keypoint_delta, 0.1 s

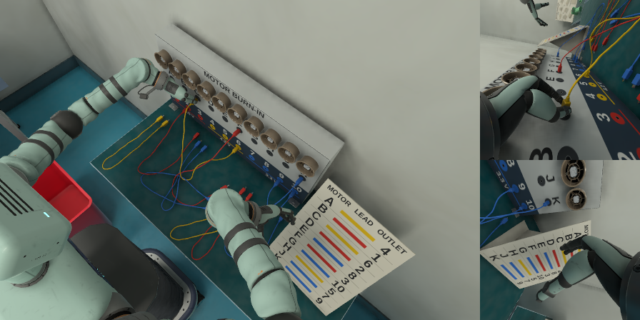R 123 790 195, 36 82 -45, 78 0 62, 81, tips 13 -10 103, 18 89 104, 3 90 105. L -134 889 688, 57 79 24, -70 31 65, 0, tips 15 -30 104, 13 -49 105, 6 -37 53. Base. Camera 1075, 3 89 45, 100 -4 0

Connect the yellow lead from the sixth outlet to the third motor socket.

R500500501501501500501501500t500500500i500500500 L501502504503498498497501504t501474487i506527485m500500500 B500500500
